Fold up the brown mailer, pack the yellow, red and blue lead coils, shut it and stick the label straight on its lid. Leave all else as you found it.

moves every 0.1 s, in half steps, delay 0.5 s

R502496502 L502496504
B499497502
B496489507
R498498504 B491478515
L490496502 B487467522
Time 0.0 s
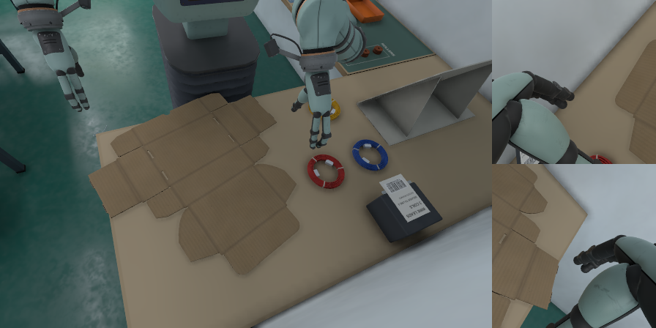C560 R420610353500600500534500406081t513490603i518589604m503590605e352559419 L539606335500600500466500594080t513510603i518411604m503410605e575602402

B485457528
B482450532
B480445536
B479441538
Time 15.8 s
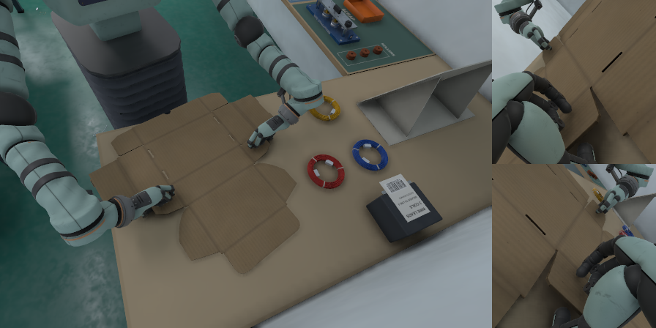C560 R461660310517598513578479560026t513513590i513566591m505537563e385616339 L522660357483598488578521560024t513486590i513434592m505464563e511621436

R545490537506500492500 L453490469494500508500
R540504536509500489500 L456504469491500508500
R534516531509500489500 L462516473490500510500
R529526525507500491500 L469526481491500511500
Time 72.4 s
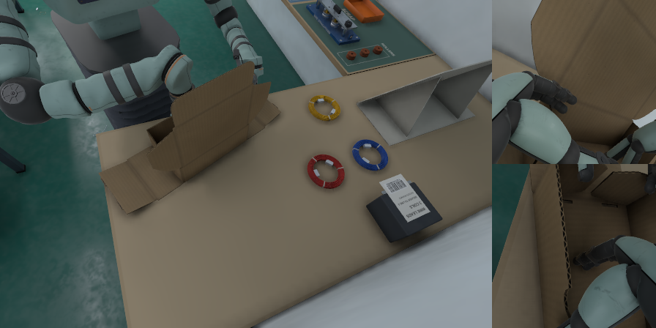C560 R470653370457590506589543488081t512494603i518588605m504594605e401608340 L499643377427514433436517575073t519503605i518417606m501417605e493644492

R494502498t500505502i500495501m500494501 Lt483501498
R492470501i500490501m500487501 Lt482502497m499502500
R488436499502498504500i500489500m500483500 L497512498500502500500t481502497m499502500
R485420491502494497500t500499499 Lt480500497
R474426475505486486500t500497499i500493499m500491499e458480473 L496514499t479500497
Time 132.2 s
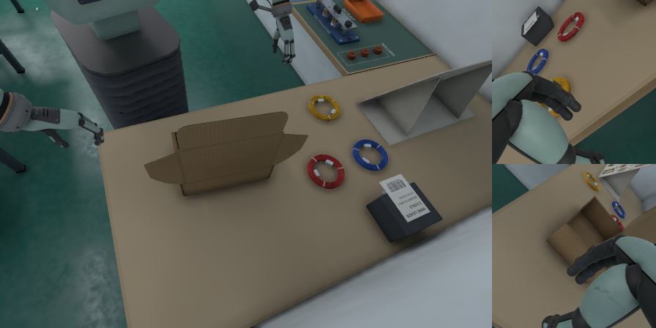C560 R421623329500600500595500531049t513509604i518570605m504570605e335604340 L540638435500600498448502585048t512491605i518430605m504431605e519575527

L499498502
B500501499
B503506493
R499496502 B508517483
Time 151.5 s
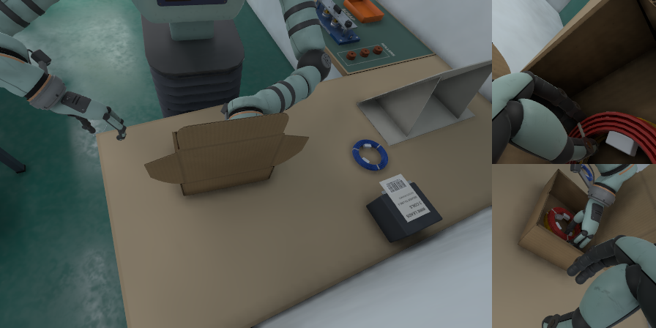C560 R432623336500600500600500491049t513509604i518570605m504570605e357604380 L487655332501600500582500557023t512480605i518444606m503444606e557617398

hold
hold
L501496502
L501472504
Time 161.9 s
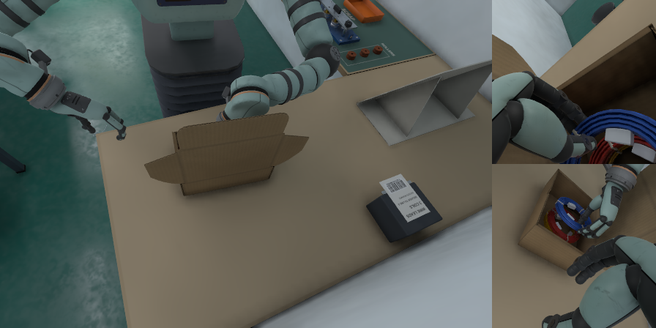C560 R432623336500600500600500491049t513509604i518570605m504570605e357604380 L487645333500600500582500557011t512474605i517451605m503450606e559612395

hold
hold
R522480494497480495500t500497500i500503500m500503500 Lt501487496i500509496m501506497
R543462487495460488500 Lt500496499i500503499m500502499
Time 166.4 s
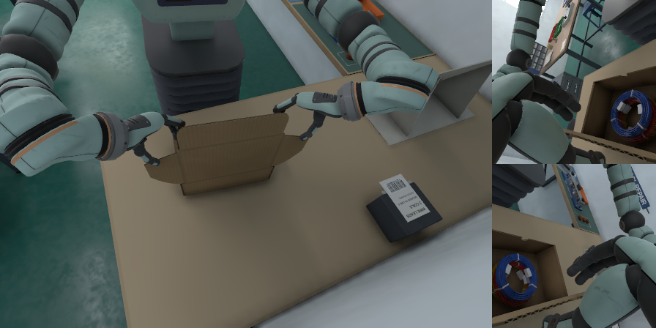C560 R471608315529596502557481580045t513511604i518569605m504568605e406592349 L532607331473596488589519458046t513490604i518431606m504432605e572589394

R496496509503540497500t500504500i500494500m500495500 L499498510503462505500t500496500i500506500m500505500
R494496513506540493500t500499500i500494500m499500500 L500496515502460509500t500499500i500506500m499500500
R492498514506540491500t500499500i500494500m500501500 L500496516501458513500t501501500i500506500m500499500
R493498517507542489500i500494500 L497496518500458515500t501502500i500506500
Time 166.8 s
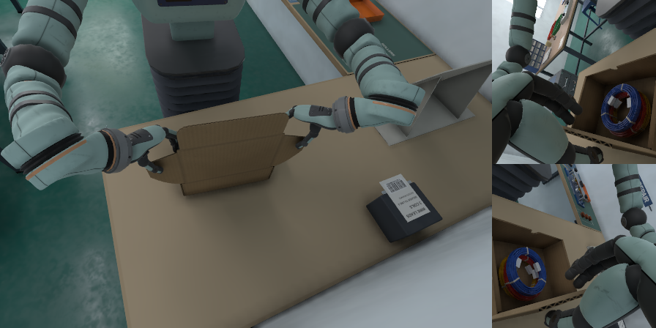C560 R470614315530595501561481577034t513515605i518562606m504562605e404598351 L532614331474596486591519463035t513485604i518436606m504438605e574594396

R497496520507542489500i500494500 L493496519500460515500i500507500
R501496521504540491500i500494500 L489496518499460510500i500507499
R503498521502536494500i500494500e482536528 L485498517499462504500i500507499
R506498522501530498500i500494500 L483498516499470502500i500506499
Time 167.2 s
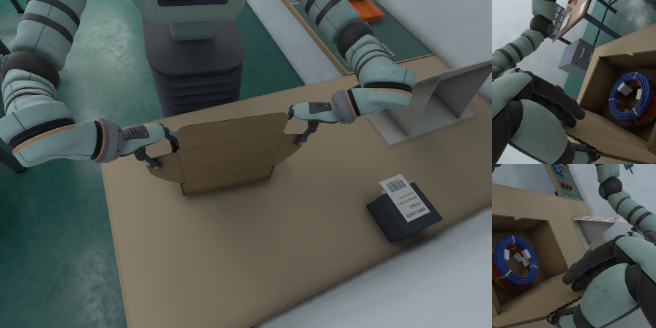C560 R469614316532595495580476555028t512517605i518556606m504560606e395606356 L532614333476595479597523492028t511482604i517443606m503440606e580601406

R511498522500518500500t503503500 L482498514499482502500i500504500
R511498520500508500500t503510499i500496498m499498499 L480498511500492500500i500504500
R512500516t503518497i499493496m500495499 L480500507t503494500i500501500m500501500
R513500512t504522495i499491495m500494498 L482500506t503486498i500504498m500503499
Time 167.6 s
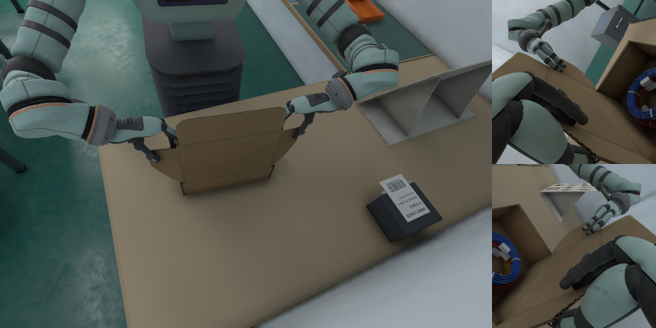C560 R469614320535593488591469527027t510515604i518549606m504561606e389615363 L531614336476593472593531521027t510485604i517451605m504440606e585607416

R512498509500500500500m500496499 L484500504500500500500t504480496i499507496m500505498
R508498508t504515496m500497499 L489498501t504479496i499507496m500505498
Rt503512497i500497500m500498500 Lt504482496i500506497m500504499
Rm500498500 Li500503499
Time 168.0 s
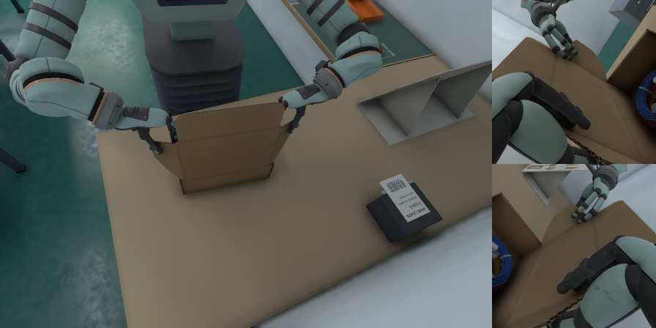C560 R471614324533593483594469516023t510515605i517542605m504558605e387617365 L527614338479593469589531533026t510488604i518456605m504441605e586608418

R503496503t502512497i500495499m500498500 Lt502488497i500502500m500502500
Rt502513497i500493498m500497500 Lt502488497i500503500m500502500
Lt502487497i500504499m500503500
Rt502514496i499493497m500497500 Li499505499
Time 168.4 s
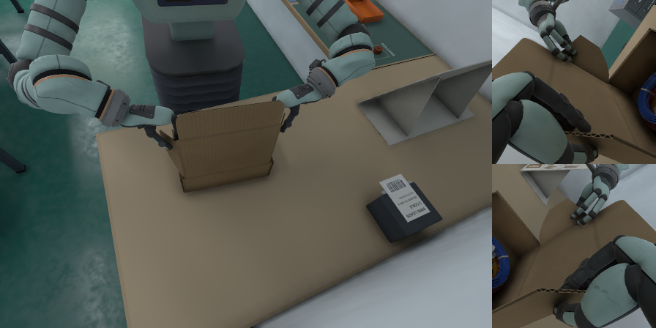C560 R473614325533593483594469515007t511525603i517536602m504553603e388617365 L525614338480593468589531533011t511478603i517463601m504446603e585608418

Rt503515496m500497500 Lt502486496i499505498m500503500
Ri497492496 Lt502485496i499506497m500503500
Lt503485496i500507496
R501500504498500499500 L495498505500498500500m500502500
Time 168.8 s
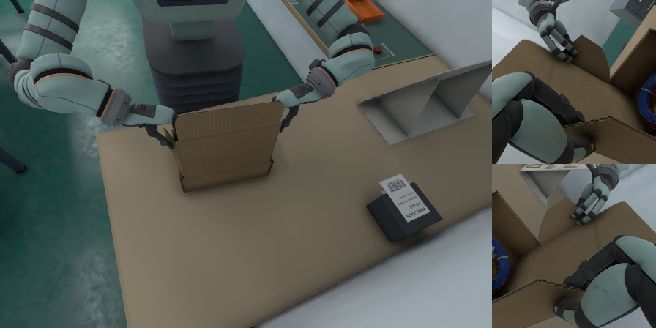C560 R473614325533593483594469515004t511526603i518536603m504550603e388617365 L525614338480593469589531533006t512476603i517464602m504449603e585608418

R505500514494508498500 L488498513494488498500
R506500522490514497500 L483498518490480497500
R509500521492516498500 L481498516492480498500
R507502519495516497500 L482500514492484500500
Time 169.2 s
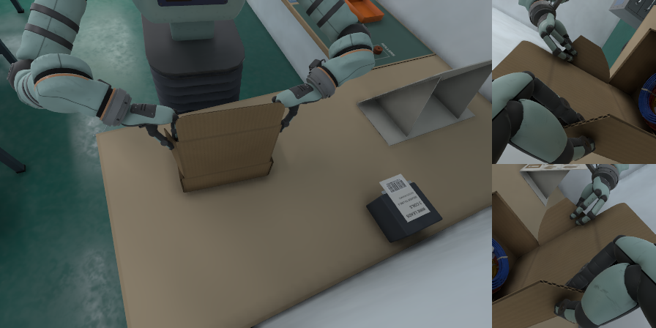C560 R473614325533593483594469515002t510526604i516536603m504547603e388617365 L525614339480593469589531533004t511475604i517465603m504452603e585608418

R504510526487508494500 L484508521486492496500e492532521
R497516536479502494500 L485514531481498495500
R495522534477500494500e499548549 L485520531477500494500i500508496
R497526528477498494500e504550555 L487524526477500494500
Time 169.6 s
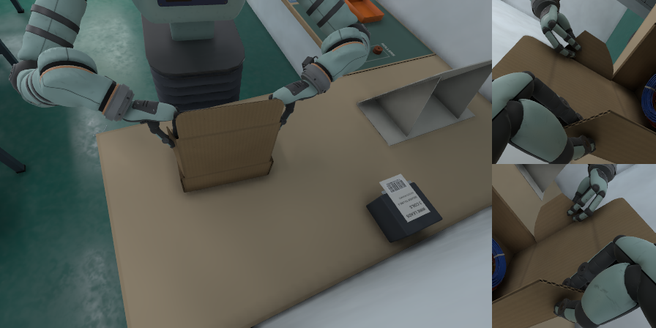C560 R474614327533591476594468509002t510526604i518535603m504547603e387620368 L523614341484591463585532541003t511475604i516465603m504453603e586610421

R498532522477498494500t505516495 L490530520475502491500i500509496
R499540518475498493500 L492538516475502491500
R498546516473498493500 L494544515473500493500
R496542514475498493500t507515495i498491495 L496542514475500493500i499511494
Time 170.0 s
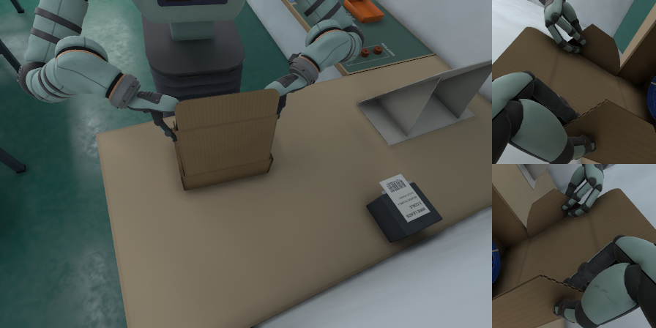C560 R473616332534587465594466506002t510526604i518535603m504547603e385626374 L521616345489588453584534543003t512475604i516464603m504454603e586615426

R497526510486498498500 L497526510487500494500
R501512504496500501500 Lt507487497
Rt509513496i498489494
Lt509487496
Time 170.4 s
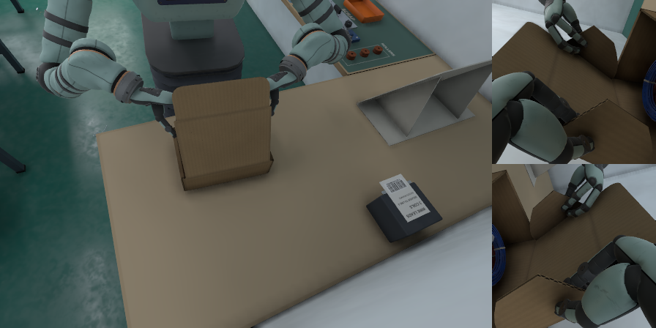C560 R472622338539576448592462514002t509527604i518535603m504547603e385639391 L519622350494576435586537535003t510474603i516463603m504454603e581628440

R504504499502498501500 Lt506490498i499507497
L501504498t502497499i500502499
L502504499t500501500i500499500m500499500
Rt510513496i498488493 L504502499t500502500m500498500
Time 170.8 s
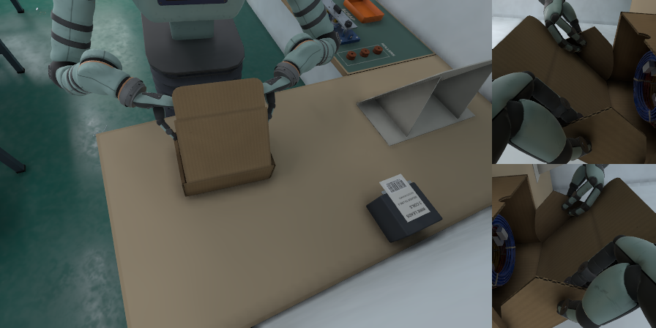C560 R471626339540569440591462517001t508529603i517537603m504547603e384641397 L519626352496569428587538532002t508474603i517465603m504453603e579631445

L502496507504500501500t500502500i500498501m500497500
L496480530517500505500t501502500i500497501m500497500
L493468550533502509500t502504500i500491501m500493501
L513466553542508505500t504508500i500484501m500490501e556430484
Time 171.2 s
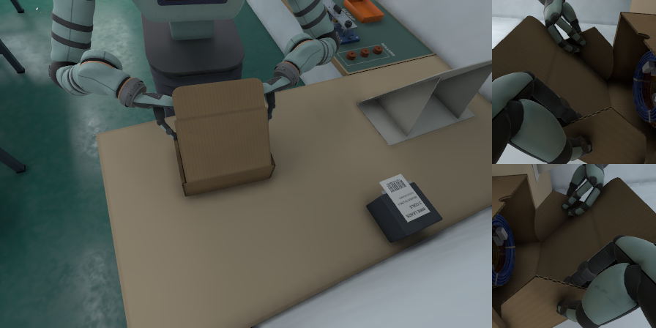C560 R471626339541569440591462517000t509529603i518536603m504547603e384641397 L519626352496569428587538532004t507475603i517464603m504453603e579631445

L537468549547514496500t504506501i500481501m499492502e569400483
Rt511513496i498487493 L551470541546526483500t503502501e568378477
L552468530539538471500t502497501e551380464
L522460520519546460500i500497500
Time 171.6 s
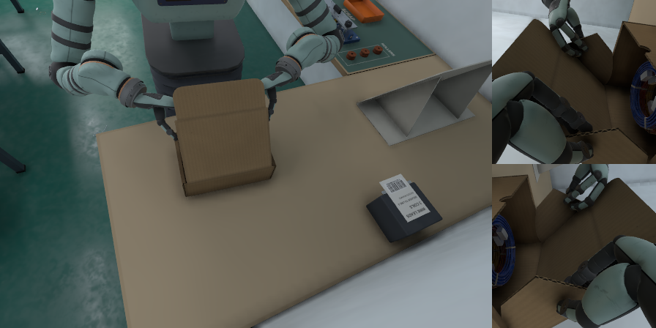C560 R471626339541569440591462518001t509529603i517536603m504547603e384641397 L519623358493578437586537536011t508479604i517461604m504449603e583626444

L486456513500552454500t501497500
L470456511490556452500
L466456510488556451500
R500504500 L464460509488554453500
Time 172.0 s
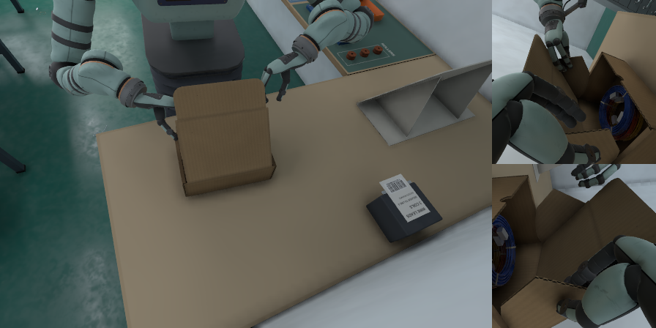C560 R472626339541569440591462518001t509528603i517536603m504547603e385641397 L528617368495594466595515528028t511483605i517443605m503441605e597603439

L460466504488554453500
L455472498488554453500
L452476495488554453500
L448480492490554454500e430456419
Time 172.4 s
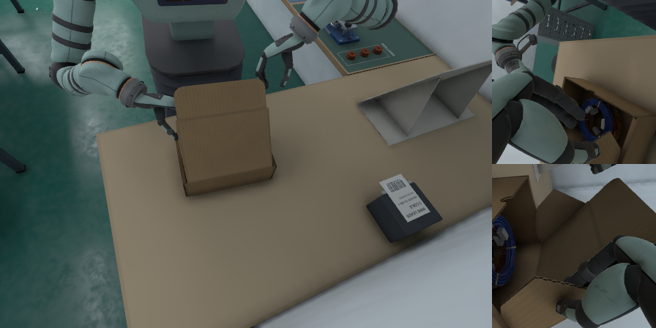C560 R472626339541569440591462518001t510529603i518537604m504547603e385641397 L524608370515590460597479488026t512481605i517442605m503441605e595587422

L447484490489554456500
L443486489487554455500
L437486487488548458500
L422488481491532473500
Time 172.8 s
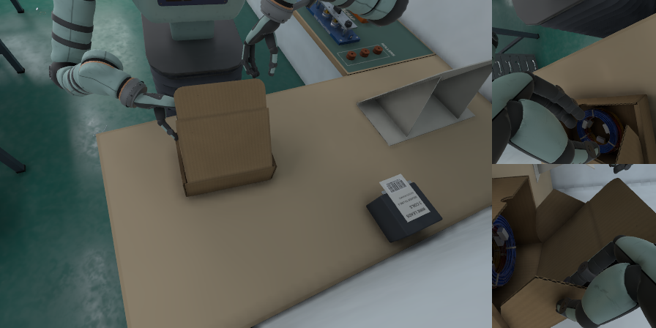C560 R472626339541569440591462518001t510529603i518537604m504547603e385641397 L516602370525580445575448459026t512480605i517442605m503441605e588577407

L418494480495516488500
L449496489
L486496498500500500500e487510493
L501498502e501512498
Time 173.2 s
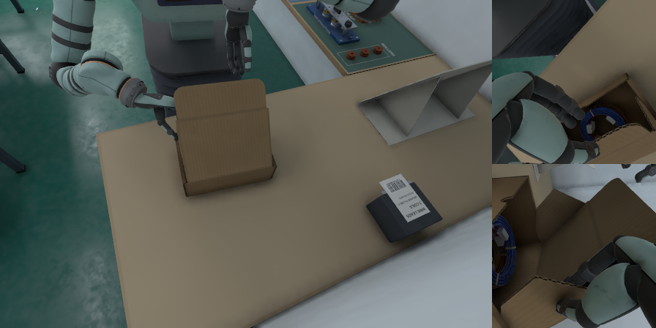C560 R472626339541569440591462518000t510529603i518537604m504547603e385641397 L502598366524563426525423442026t512480605i517442605m503441605e565563388

hold
Ri498486492m499501501 L502500499499500502500t500496500i500503500m500504500
L508512492496500501500t500495500i500505500m500505500
L514522485492502500500t500495500m500506500
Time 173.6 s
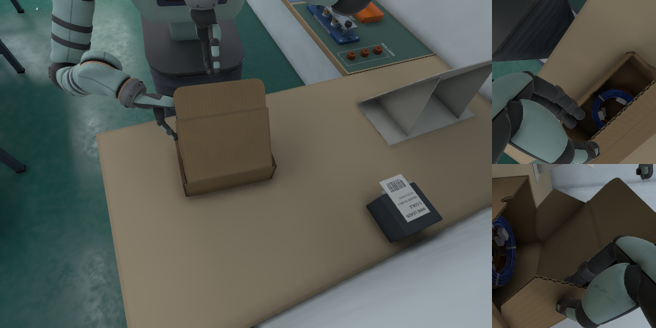C560 R471626339541569440591462518000t510529603i518537604m504547603e385641397 L490598363522560423516420442026t512480605i517442605m503441605e553560382

L513522483t500495500i500505500m500506500
L508518484t500495500i500505500m500506500
L504516486t500495500i500505500m500506500
L503512490t500495500i500506500m500506500
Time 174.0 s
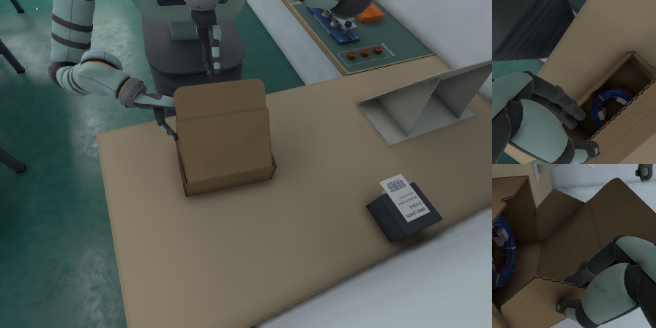C560 R471626339541569440591462518001t510529603i517537604m504548604e385641397 L491599362522559423517420443021t512478605i517444605m503444606e554563382

L504508493t500495500i500506500m500506500
L503504497i500506500m500506500
Lt500498499i500503499m500501499
Rt510511496 Lt501493497i500504498m500501498
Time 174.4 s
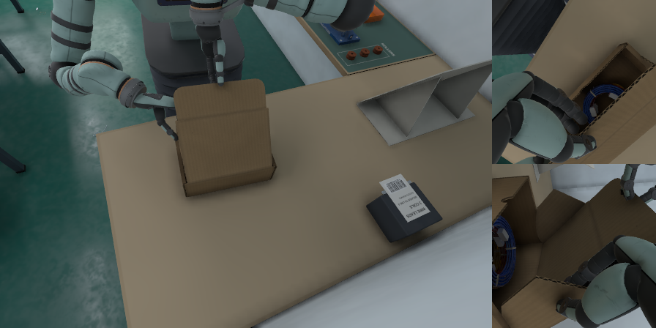C560 R471626339541569440591462518001t510529603i517537604m504548604e384641397 L493604358521558421516418445009t513472605i517450605m503451606e556569382

Lt502486494i500507496m500503497
Lt502481492i499510495m500506497
hold
Lm501506497
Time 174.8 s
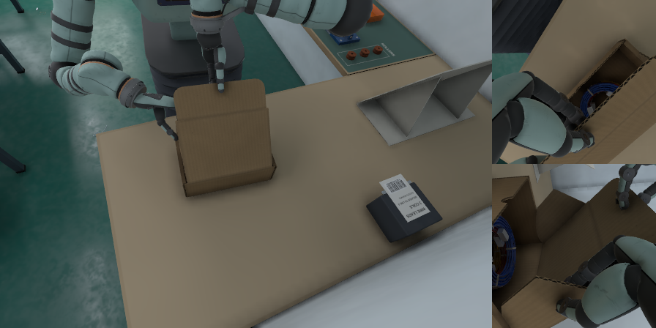C560 R471626339541569440591462518001t510529603i517537604m504548604e384641397 L493605357521558421516418445001t512470605i517456606m503456606e556570382

hold
hold
hold
hold
hold
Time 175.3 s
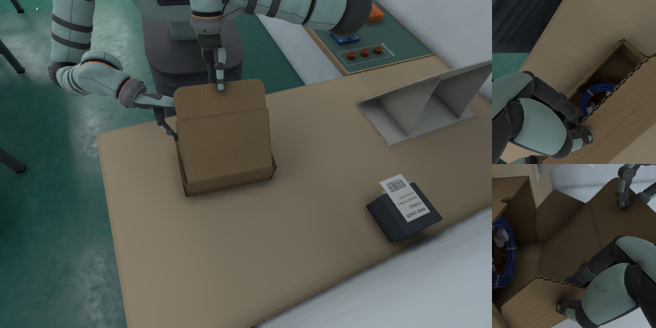C560 R472626339541569440591462518001t510529603i517537604m504548604e384641397 L494605357521558421516418445000t512467604i516457604m503456605e556570382

L501496502
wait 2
R500502500t507508498i499490495
R498502499t502502500i500497499
R496502499t500499500i500501500
R493498504504500501500t500498500m500502500
R488484524515500504500t500497500i500501500m500503500
R480470542531500508500t500497500i500503500m500504500e476474467
R468466541545502510500t501494500i500509500m500508500
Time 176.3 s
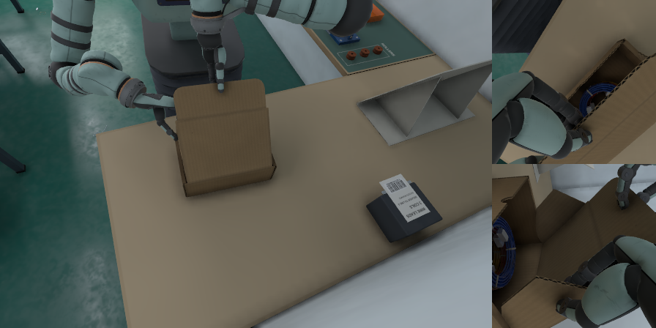C560 R471626339541569440591462518002t510529603i517538604m504548604e384641397 L494605356521558421516418445000t512467604i516457604m504456605e556570382

R456472526555508511500t502488501i500522499m500513500
R444482502562514508500t502484501i500526498m500517500
R437492481568518508500t502481501i500526500m500523500e447436467
R442498468569524506500t501480501i500522501m500527499
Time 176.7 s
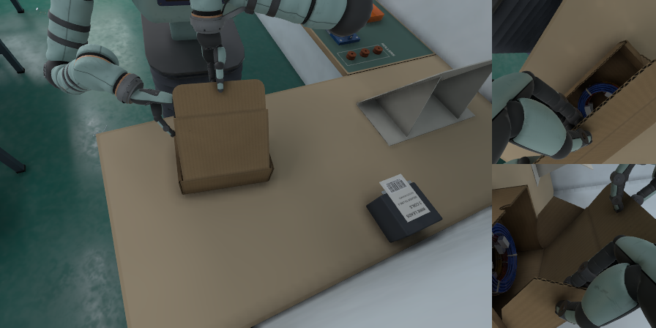C560 R469623344539577449592462513007t510526603i518541605m504550604e381638394 L493605357521557421516418445000t512468604i516457604m504456604e556570382

R456502463567528503500t501485501i500517501m500518500
R476508458564532502500t501490500m500507500
R492510450560536501500t501497500m500499501
R504514447558540501500e517482467
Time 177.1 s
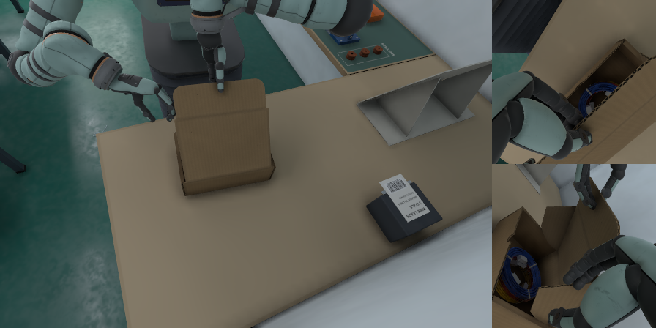C560 R457621346530594485594468487043t512511604i517565604m504568605e369625386 L493605356521558421516418445000t512468604i516457604m504457604e556570382

R510516447556542500500e523488467
R512516447556544500500e525488467
R510518447556544500500
R510518447556542500500
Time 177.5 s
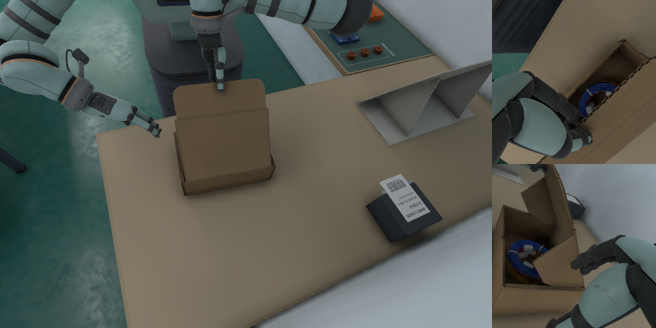C560 R450622337531592525586484452075t513496605i518582606m504584605e365615379 L494605357521558421516418445000t512468604i516457604m504457604e556570382

R511518449556542500500
R511518449556544500500
R513520452556544500500
R527526462556542500500
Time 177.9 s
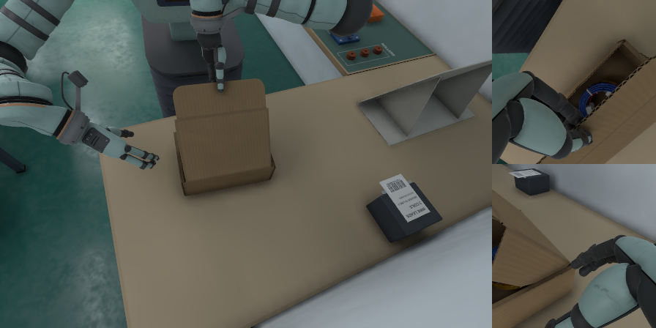C560 R452626326543574551566513426074t513496605i518582605m504583605e370612372 L493605357521558421516418445000t512468604i516457604m504457604e556570382

R542530474555542502500
R563538490553540502500
R574542503548536500500
R550524507529522501500
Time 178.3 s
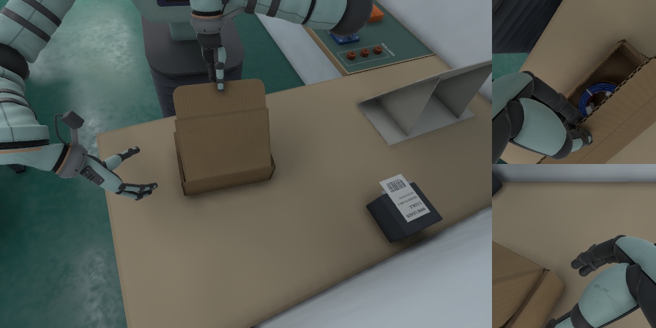C560 R455630314562548562540548422074t513496605i518582605m504583605e376609366 L493605357521558421516418445000t512468604i516457604m504457604e556570382

hold
R501498504500502500500
hold
R505496505
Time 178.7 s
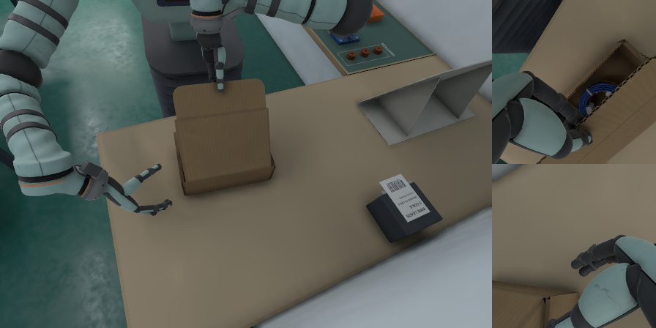C560 R468638310580523555519577439074t513496605i518582605m504583605e386611362 L494605357521558421516418445000t512468604i516457604m504457604e556570382

R526496517499502502500
R550496532499506502500
R560496532
R559496528
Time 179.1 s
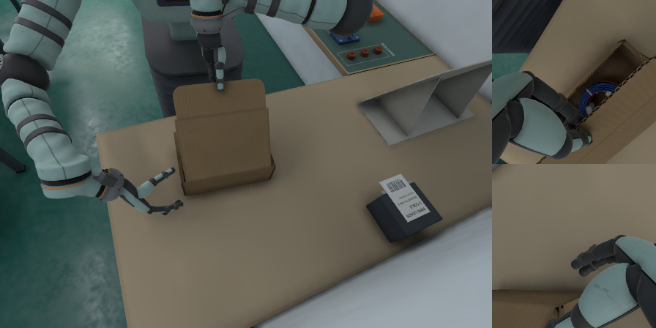C560 R470639310582521553517580442074t513496605i518582605m504583605e386611362 L493605357521558421516418445000t512468604i516457604m504457604e556570382

R545496524 Li501508497m500505498
R527496522 L501500502496500499500
R514496518 L499510510477500494500
R502496515e500510506 L497522520457502489500
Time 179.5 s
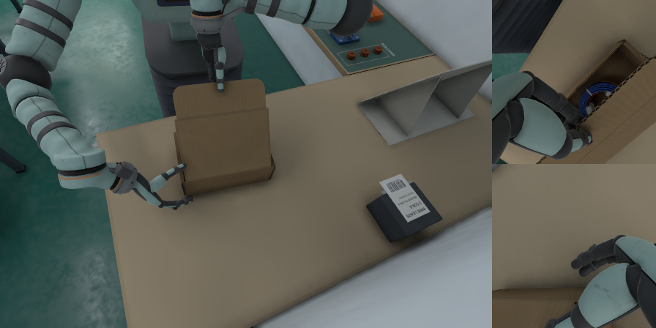C560 R479639315583522551515580442074t513496605i518582605m504583605e388613362 L493605357521558421516418445000t512468604i516457604m504457604e556570382

R499498510498498499500 L496530522450502487500i499506497m500504498e480514490
L497536518450502487500e466514489
R501498502498500499500 L499538512452500487500e460508487
L498538508453500490500e448492486
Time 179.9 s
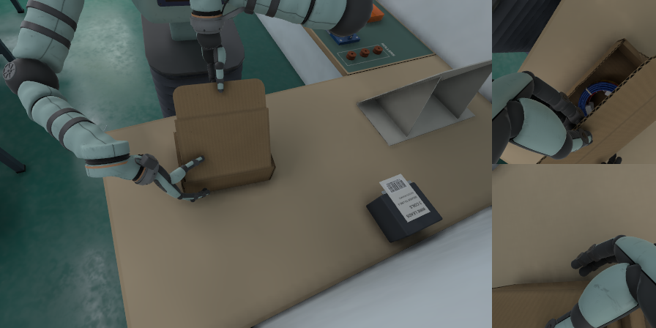C560 R486639320583522551515580441074t513496605i518582605m504583605e390613362 L493606357522551417514414451000t512468604i518457604m503457605e555570382

R499498502m499498500 L499538502455500490500e436474485
L501540496459500489500e416466488
Rm497495501 L501540488461498490500e403470493
Rm497494501 L505540483463498490500e412494497
